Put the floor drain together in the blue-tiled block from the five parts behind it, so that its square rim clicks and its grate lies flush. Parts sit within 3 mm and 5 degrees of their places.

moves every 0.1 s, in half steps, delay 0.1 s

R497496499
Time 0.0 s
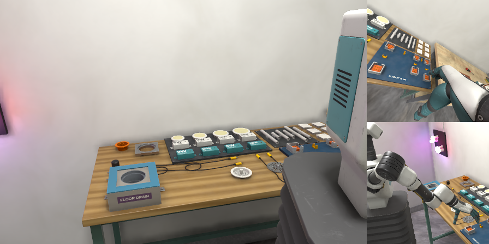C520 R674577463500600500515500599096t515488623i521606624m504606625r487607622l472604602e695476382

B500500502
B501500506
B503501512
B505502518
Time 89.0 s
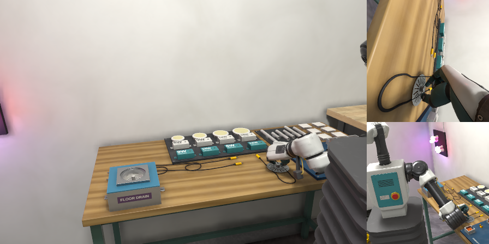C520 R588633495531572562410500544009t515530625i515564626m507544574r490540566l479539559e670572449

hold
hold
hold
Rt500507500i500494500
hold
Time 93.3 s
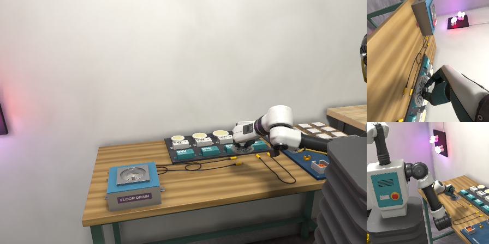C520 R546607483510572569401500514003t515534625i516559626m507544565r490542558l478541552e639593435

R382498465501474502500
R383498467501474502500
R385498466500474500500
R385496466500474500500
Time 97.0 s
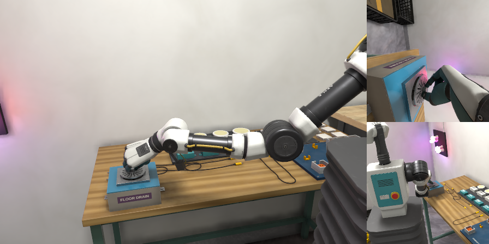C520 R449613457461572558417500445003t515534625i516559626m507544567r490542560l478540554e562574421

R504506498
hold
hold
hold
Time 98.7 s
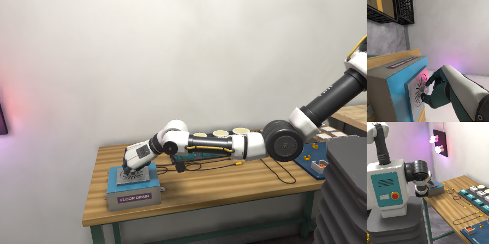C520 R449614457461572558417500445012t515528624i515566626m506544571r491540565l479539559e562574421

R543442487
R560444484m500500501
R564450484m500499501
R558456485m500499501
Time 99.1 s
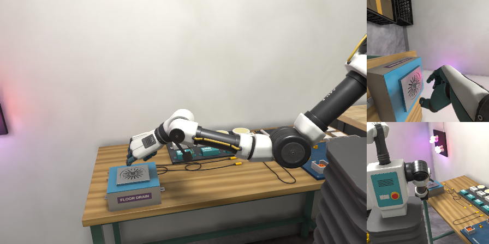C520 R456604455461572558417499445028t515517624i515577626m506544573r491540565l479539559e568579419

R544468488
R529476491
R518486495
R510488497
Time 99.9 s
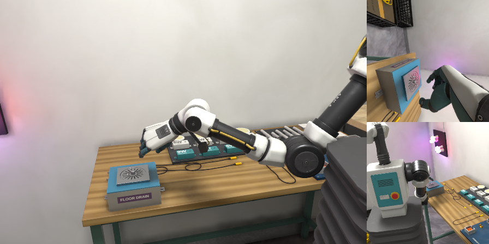C520 R466596453461572558417500445028t515517624i515577626m506543574r491540565l479539559e574584416

hold
hold
hold
hold
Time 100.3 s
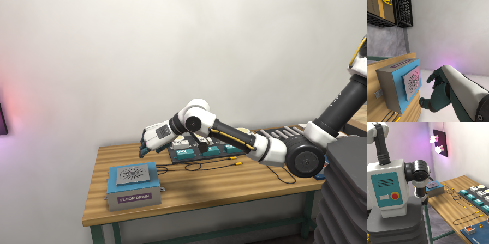C520 R466596453461572558417500445028t515517624i515577626m506543574r491540565l479539559e574584416

hold
hold
hold
hold
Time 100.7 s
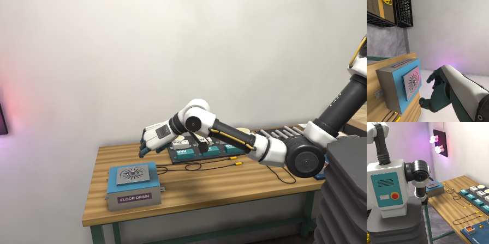C520 R466596453461572558417500445028t515517624i515577626m506543574r491540565l479539559e574584416

done
